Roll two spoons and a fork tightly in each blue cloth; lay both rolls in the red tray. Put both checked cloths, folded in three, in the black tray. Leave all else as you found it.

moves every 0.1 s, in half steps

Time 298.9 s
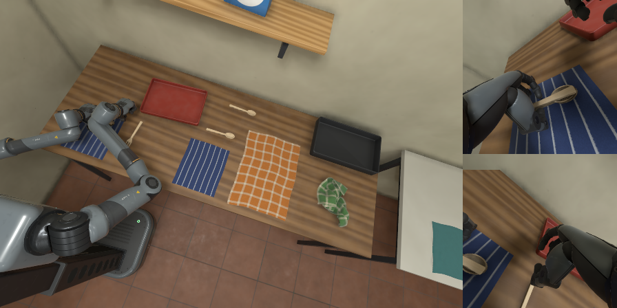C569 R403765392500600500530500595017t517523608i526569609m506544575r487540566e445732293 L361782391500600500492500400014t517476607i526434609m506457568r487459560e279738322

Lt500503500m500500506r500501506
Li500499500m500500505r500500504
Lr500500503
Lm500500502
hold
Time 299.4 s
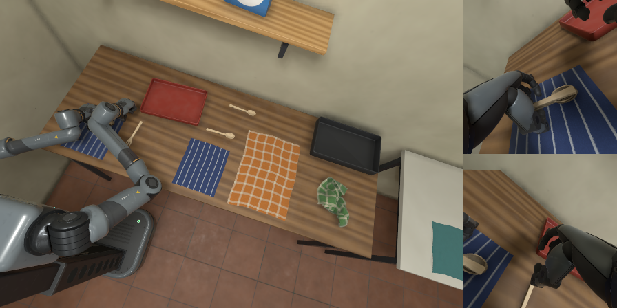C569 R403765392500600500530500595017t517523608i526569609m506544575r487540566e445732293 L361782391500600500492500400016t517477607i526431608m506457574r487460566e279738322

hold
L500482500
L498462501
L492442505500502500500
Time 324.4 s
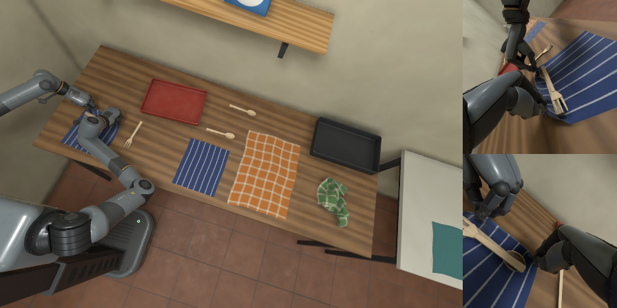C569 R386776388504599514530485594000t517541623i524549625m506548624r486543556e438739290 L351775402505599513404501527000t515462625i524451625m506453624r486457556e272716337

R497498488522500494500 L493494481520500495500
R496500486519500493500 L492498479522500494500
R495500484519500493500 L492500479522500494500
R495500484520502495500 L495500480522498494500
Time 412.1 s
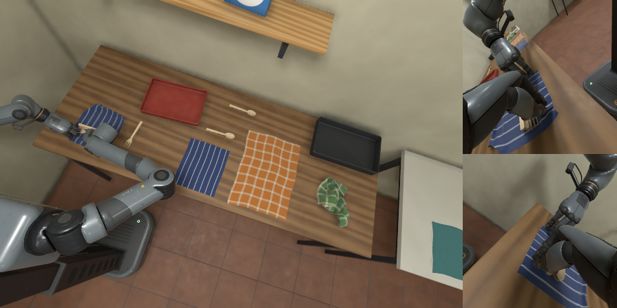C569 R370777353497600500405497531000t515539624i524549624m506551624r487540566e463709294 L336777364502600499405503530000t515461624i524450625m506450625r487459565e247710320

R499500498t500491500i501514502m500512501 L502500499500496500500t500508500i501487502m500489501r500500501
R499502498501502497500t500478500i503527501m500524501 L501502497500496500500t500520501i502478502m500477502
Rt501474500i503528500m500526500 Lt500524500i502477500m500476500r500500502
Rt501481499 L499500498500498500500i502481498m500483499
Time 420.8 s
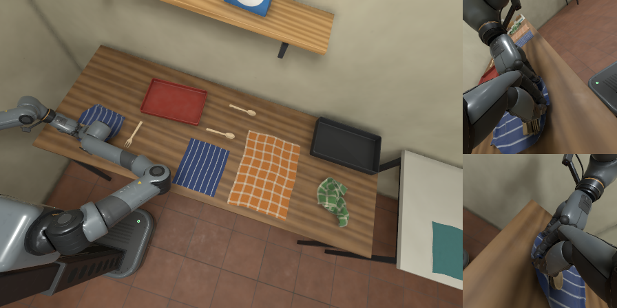C569 R365778357499600500407499537000t517540622i524554623m506552623r486543556e459711298 L342778365499600500402499520000t517460622i524448624m506449623r486457557e250713322

hold
R501498502
hold
hold
hold
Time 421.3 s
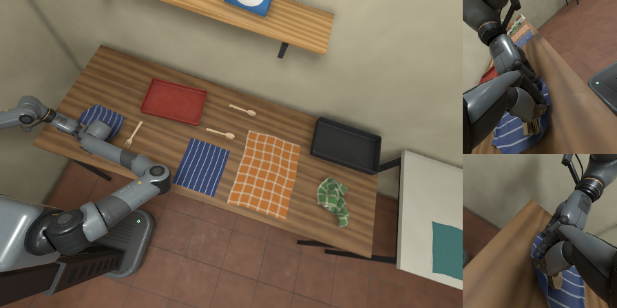C569 R365778358499600500407499537000t517540622i524554623m506552623r486543556e459711298 L343778366499600500402499520000t517460622i524448624m506449623r486457557e250713322

R501500502496500500500 L499498503496500500500
R503498505489498502500 L501498506491500501500
R505496511484498505500 L502498511486502504500
R504496514480498505500 L501498513480504505500
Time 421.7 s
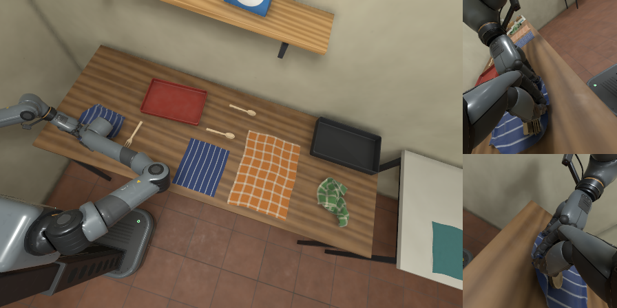C569 R366777358498600495407500536000t517540622i524554623m506552623r486543556e458710300 L343777366498600496402499520000t517460622i524448624m506449623r486457557e252713324

R504496514480498505500 L501498513477504505500
R506496513480498505500 L503498512478502506500
R506496513478498506500 L503498512480502505500
R506496513478496506500 L503496512480502505500
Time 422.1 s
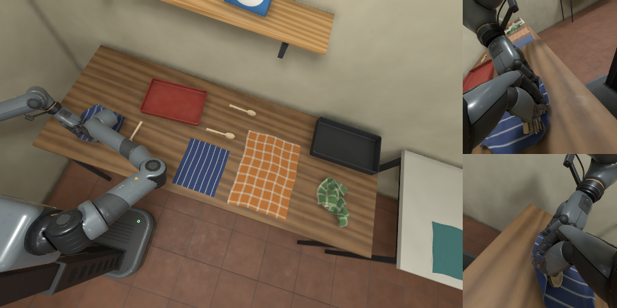C569 R367776361493597478406501535000t517540622i524554623m506552623r486543556e454709304 L343777369493597478403498523000t517460622i524448624m506449623r486457557e259715330

R507498515478498506500 L503498512480502505500
R507498515478498506500 L504500514478502506500
R504500514480498505500 L502500515478502506500m500505498
R504500514480498505500 L502500515480500505500
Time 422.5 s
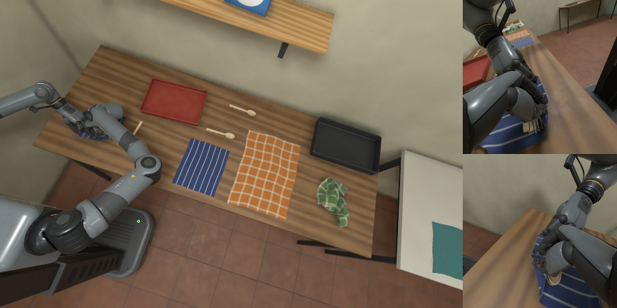C569 R368776364489592463406502533000t517540622i524554623m506552623r486543556e449711307 L343776371489592462403498525000t517460622i524448624m506449623r486457557e267716335

R506500513478500506500 L501500513480500505500
R506498513478500506500 L503500512478502506500
R506500513480498505500 L504502514478502506500
R505500516480498505500 L504502514480502505500
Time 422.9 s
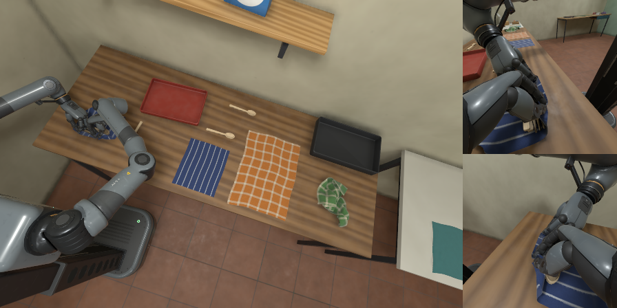C569 R369775366485584449405502532000t517540622i524554623m506552623r486543556e442713311 L344776374485584448403498526000t517460622i524448624m506449623r486457557e277716339

R505502516478500506500 L502502515480502505500
R504502514479500508500 L503502517480500505500
R506504513481498507500 L503504517480500505500
R505502516480498505500 L505504516480502505500
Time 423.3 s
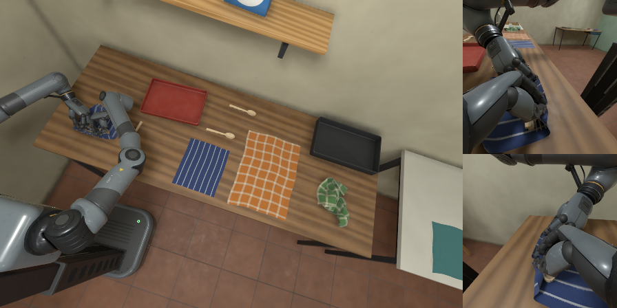C569 R369775368481576437405502531000t517540622i524554623m506552623r486543556e431714315 L344776376482576437403498526000t517460622i524448624m506449623r486457557e289716343

R505502516482500504500 L504504514482502504500
R504500514487500506500 L501502513486502504500
R504492521e416484517 L501496521495500503500e587480507
R503494512498500501500e421490509 L501496513497500502500e584482499
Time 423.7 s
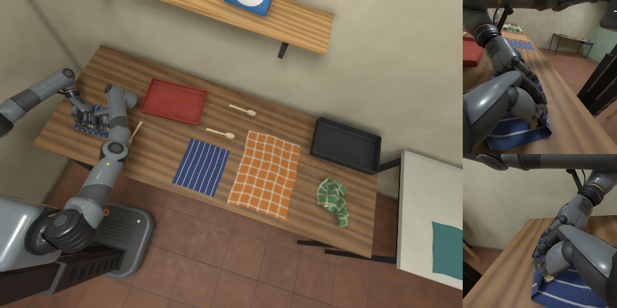C569 R370774373478567430405500530000t517540622i524554623m506552623r486543556e414711320 L345776380479567429404499527000t517460622i524448624m506449623r486457557e308713346

R502508487493500500500e443498503 L500504493494500501500e568488496
R501512483493500500500e473502498 L499506487e536494497
Re490502499 L499502494498502501500e511500498
Le500502500
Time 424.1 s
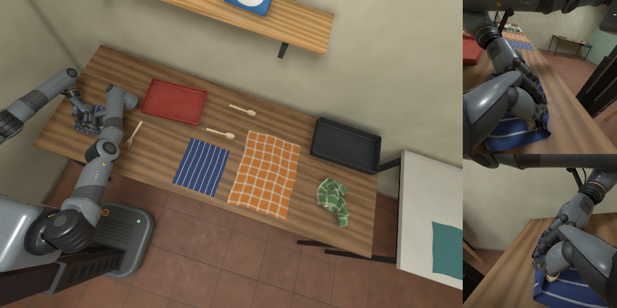C569 R370776371478564427405501530000t517540622i524554623m506552623r486543556e407710320 L345777378478564427404499528000t517460622i524448624m506449623r486457557e317711345

hold
hold
hold
hold
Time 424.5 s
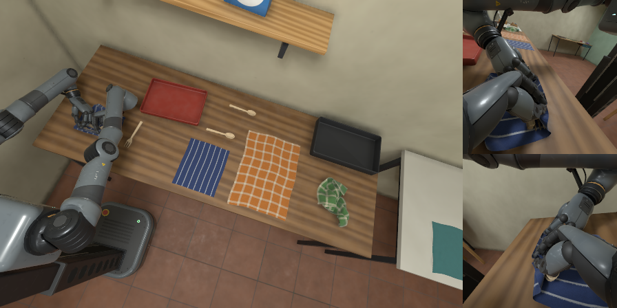C569 R370776371478564427405501530000t517540622i524554623m506552623r486543556e407710321 L345777378478564427404499528000t517460622i524448624m506449623r486457557e317711345

hold
hold
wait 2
R500500504502500499500e519518493 L502500503502500499500e476514499
R501498506506500499500e535534485 L501498506506500499500e453528496
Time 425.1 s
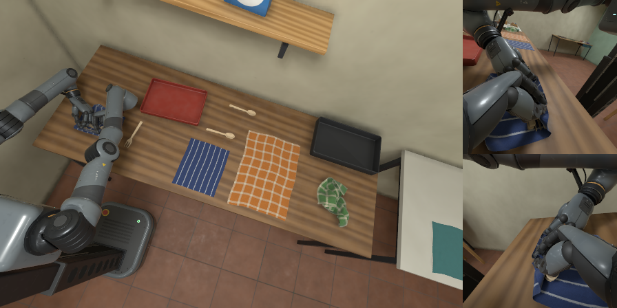C569 R370776371478565427405501530000t517540622i524554623m506552623r486543556e408711320 L345777379478565427404499528000t517460622i524448624m506449623r486457557e315712345

R505498508511500498500e537530484 L501498509511500498500e453522496
R505496511512500497500e529516489 L502496511512500497500e464510499
R503498512512500497500 L503498512511500495500
R504498514512500497500 L504498514511500495500
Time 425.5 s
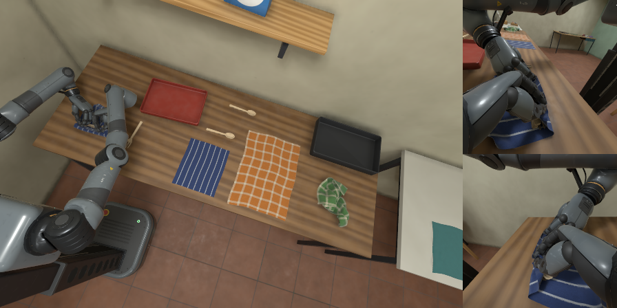C569 R371775373480570432405501530000t517540622i524554623m506552623r486543556e414716318 L345776381479570432404498528000t517460622i524448624m506449623r486457557e307715345

R504500514512500497500 L505500516512498497500
R504500514511500495500 L504502514512498497500
R504500514511500495500 L504502514511500495500
R505500516512500497500 L504502514511500495500
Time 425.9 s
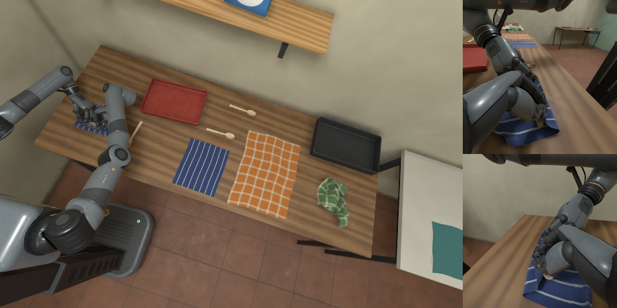C569 R372776376482577438405501530000t517540622i524554623m506552623r486543556e416717317 L346777384481577438404499527000t517460622i524448624m506449623r486457557e305715345

R504502514511500498500 L506502513511500498500t501492497i500505498m500504498
R503500512508500497500 L502504511508500497500t501496499i500502499m500501499
R501500509506500499500t501509497 L501506509506500499500t501495498i500503499m500502499
R501500506503500498500 L500506504504500500500t501493498i500504499m500503499
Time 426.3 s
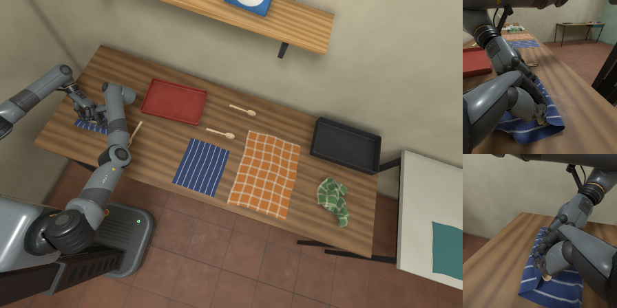C569 R373776379483581444405501530000t517541622i524554623m506552623r486543556e417716317 L347777387483581444404499527000t517460622i524448623m506449623r486457557e305715345

R501502502502500499500 L501502502t500495498i500503499m500502499
R500500500 Lt500498500i500501500m500501500
Li500501500
hold
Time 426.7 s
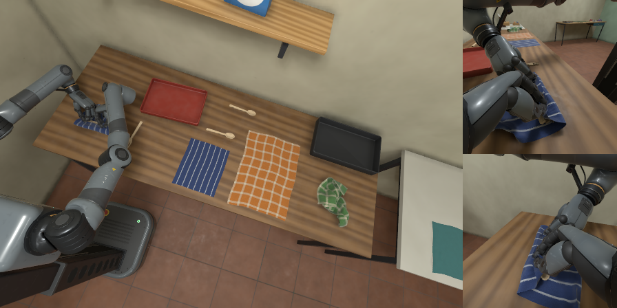C569 R373776380484582445405501530000t517541622i524554623m506552623r486543556e417716317 L347778388483582445404499528000t517460622i524448624m506448623r486457557e305715345

Lt500496499i500502499m500502499
Li500503499
Lm500503499
Lt500495498
hold
Li500503499
Lm500503499
Lt501494498
Lt501493498
Li500503499
Lm500504498
Lt500493498
Lt501492497i500504499
hold
Lt501491497m500505498
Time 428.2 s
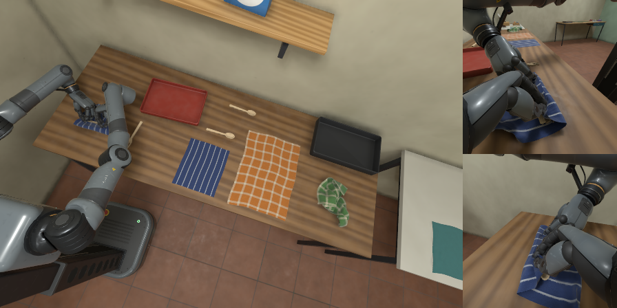C569 R373776380484582445405501530000t517541622i524554623m506552623r486543556e417716317 L347778388483582445404499528000t517460623i524449624m506449624r486457557e305715345

hold
Li500504498
Lt501490497i500505498
hold
Lt501489496m500506497
Li500506498
Lt501488496
hold
Li499507497m500507497
Lt501487495
hold
Lt502486495
hold
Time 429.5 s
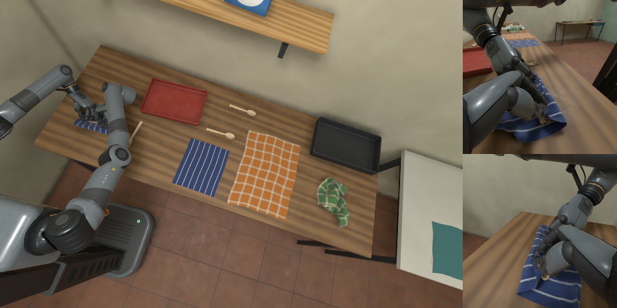C569 R373776380484582445405501530000t517541622i524554623m506552623r486543556e417716317 L347778388483582445404499528000t517460623i524450624m506449624r486457557e305715345

R500498500 L499498498
R499496498 L499494498
R499492498 L498492497m500508496
R501490497 L500488496
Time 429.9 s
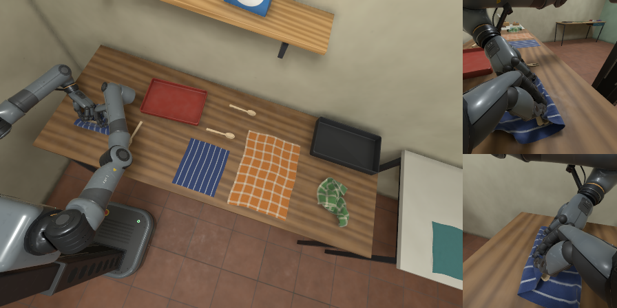C569 R373775380484582445405501530000t517541622i524554623m506552623r486543556e418717317 L347777387483582445404499528000t517460623i524450624m506449624r486457557e303716344

R501490497 L500488496
R501492497 L498488497
R500494500 L499492498
R500496500
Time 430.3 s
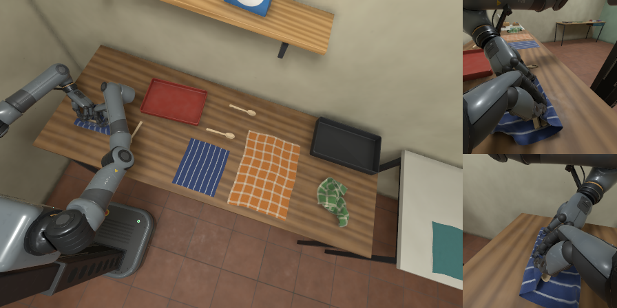C569 R373773380484582445405501530000t517541622i524554623m506552623r486543556e419717316 L347775387483582445404499528000t517460623i524450624m506449624r486457557e300717344

L500498500
hold
hold
hold
R499500498 L501500497
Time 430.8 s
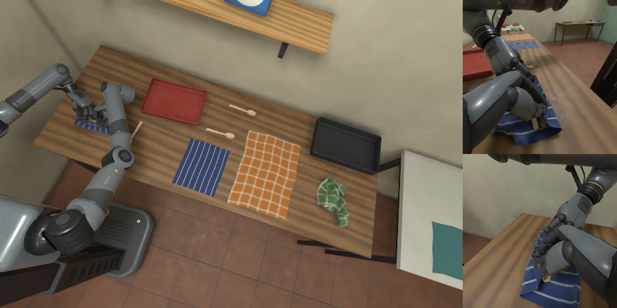C569 R373773380484582445405501530000t517541622i524554623m506552623r486543556e419718316 L347774387483582445404499528000t517460623i524450624m506449624r486457557e300717344

R500500496 L500500496 B502500500
R499500494 L499500494 B503500500
R497500492 L497500492 B505500500
R498500489 L497500488 B506500500
